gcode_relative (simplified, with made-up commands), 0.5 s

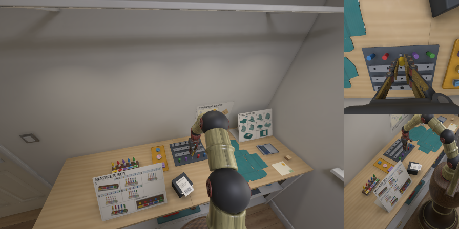R 616 -243 99, 1 0 -100, 12 99 0, 16. Base. Camera 62 156 1018, 75 -28 -60, -35 -94 0

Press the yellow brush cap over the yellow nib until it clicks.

G91 G1 X19.7 Y98.0 Z36.7 A0.0 B0.0 C0.0 S0.0
